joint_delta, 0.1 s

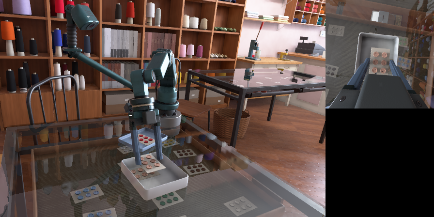R joints 36 54 52 16 59 -48, 372 -254 62, 36 3 -93, 9 -100 0, 59. Camera 936 -536 426, -83 46 -32, 46 88 8

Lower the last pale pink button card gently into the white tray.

R498508518502474499497
